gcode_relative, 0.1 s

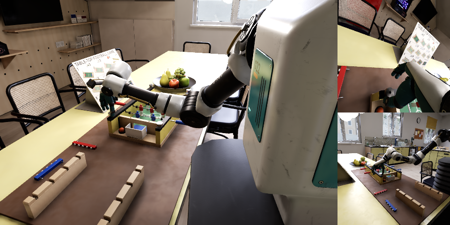R 533 -525 871, 3 -3 -100, 70 -71 5, 60, tips 17 7 124, 24 82 125, 6 82 125, -10 40 66, -21 39 60. Base. Camera 166 289 1286, 11 -89 -45, -99 -13 0

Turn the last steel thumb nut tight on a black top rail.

G91 G1 X4.6 Y0.8 Z0.0 A0.0 B0.0 C0.0 S45.9
M100 (thumb) -0.3 0.9 0.0
